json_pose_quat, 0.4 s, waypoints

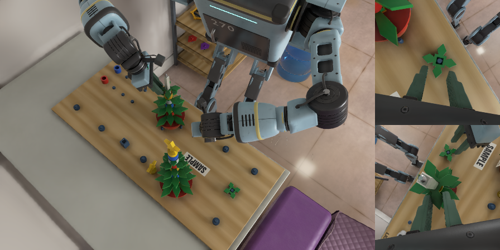R 459 -110 225, -24 36 -90, 84 54 -1, 19. L 444 65 67, -33 -26 -91, -58 81 -1, 33. Base. Camera 924 277 1007, -43 -26 -86, -51 86 -1
{"right": {"position": [0.459, -0.110, 0.225], "rotation": [0.194, -0.469, -0.856, -0.102], "gripper": 0.019}, "left": {"position": [0.444, 0.065, 0.067], "rotation": [0.202, 0.299, -0.930, 0.073], "gripper": 0.033}, "base": [0.000, 0.000, 0.000]}

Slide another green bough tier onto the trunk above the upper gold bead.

{"right": {"position": [0.459, -0.110, 0.209], "rotation": [0.193, -0.469, -0.856, -0.102], "gripper": 0.031}, "left": {"position": [0.444, 0.066, 0.067]}}
